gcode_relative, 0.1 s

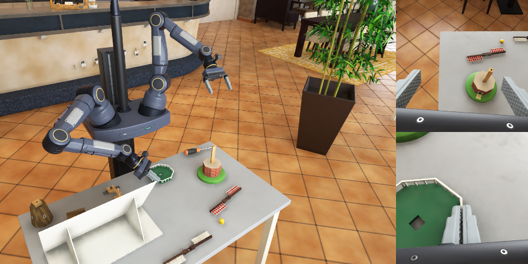R 445 -26 22, 52 56 -65, 73 -68 0, 2. L 394 379 422, 77 -5 -64, -7 -100 0, 110. Base. Camera 1480 -535 1018, -69 50 -52, 56 83 5

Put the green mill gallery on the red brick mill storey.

T1 G91 G1 X0.2 Y0.9 Z8.6 A0.0 B0.0 C0.0 S0.3
